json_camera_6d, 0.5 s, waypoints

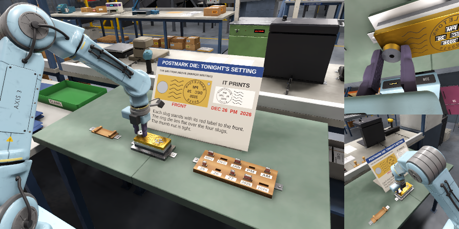R -105 67 842, 5 86 50, 84 24 -50, 27. Base. Camera 542, -6 -86 -51
{"arm": {"position": [-0.105, 0.067, 0.842], "rotation": [0.547, -0.445, 0.709, 0.835, 0.235, -0.497], "gripper": 0.027}, "base": [0.000, 0.000, 0.000]}

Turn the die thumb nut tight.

{"arm": {"position": [-0.106, 0.068, 0.842], "rotation": [0.550, -0.443, 0.707, 0.833, 0.237, -0.500], "gripper": 0.038}, "base": [0.000, 0.000, 0.000]}
